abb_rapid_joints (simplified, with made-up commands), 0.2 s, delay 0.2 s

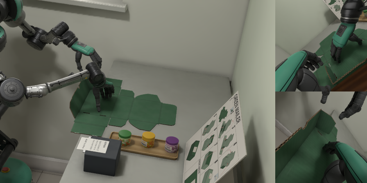R joints 59 17 -45 75 69 -73 -59, 582 -11 11, 19 0 -98, 0 100 0, 96, tips 14 -16 120, 21 111 120, 3 111 122, -13 113 118, -28 110 98. L joints 32 37 -33 132 15 -83 43, 494 113 101, 27 -5 -96, -95 12 -27, 56, tips 15 -11 124, 21 -82 125, 4 -82 125, -12 -83 122, -28 -85 110. Torso joints 222. Base. Camera 841 -1755 975, -6 89 -45, 99 12 11
T_ROB_R: MoveAbsJ [58.6,17.5,-44.9,74.6,68.6,-73.2,-58.6], v10, fine, tool0;
T_ROB_R: g_MoveTo 96.0;
T_ROB_R: Set_thumb [13.9,-16.3,120.2];
T_ROB_R: Set_index [20.5,111.5,120.1];
T_ROB_R: Set_middle [3.4,111.2,121.5];
T_ROB_R: Set_ring [-12.7,112.5,118.5];
T_ROB_R: Set_little [-28.2,109.8,98.3];
T_ROB_L: MoveAbsJ [32.3,37.3,-33.1,132.4,15.1,-82.8,42.7], v10, fine, tool0;
T_ROB_L: g_MoveTo 56.0;
T_ROB_L: Set_thumb [15.1,-11.2,124.2];
T_ROB_L: Set_index [21.2,-82.3,125.3];
T_ROB_L: Set_middle [4.1,-82.1,125.1];
T_ROB_L: Set_ring [-12.3,-82.7,121.9];
T_ROB_L: Set_little [-27.5,-84.5,109.6];
Set_torso [221.7];
Set_base [0.0,0.0,0.0];

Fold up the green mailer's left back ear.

T_ROB_R: MoveAbsJ [58.4,17.2,-45.1,73.5,68.7,-73.0,-59.3], v30, fine, tool0;
T_ROB_R: Set_thumb [14.9,-9.4,122.2];
T_ROB_R: Set_index [20.5,110.4,121.2];
T_ROB_R: Set_middle [4.3,110.5,122.8];
T_ROB_R: Set_ring [-12.6,112.6,118.4];
T_ROB_R: Set_little [-28.1,109.9,98.6];
T_ROB_L: MoveAbsJ [31.0,39.5,-31.0,130.3,18.5,-75.3,39.7], v50, fine, tool0;
T_ROB_L: g_MoveTo 54.1;
T_ROB_L: Set_thumb [15.2,-12.2,124.2];
T_ROB_L: Set_index [21.2,-81.3,125.3];
T_ROB_L: Set_middle [4.1,-81.1,125.1];
T_ROB_L: Set_ring [-12.3,-81.7,121.9];
T_ROB_L: Set_little [-27.5,-83.5,109.6];
Set_base [0.1,0.0,0.0];
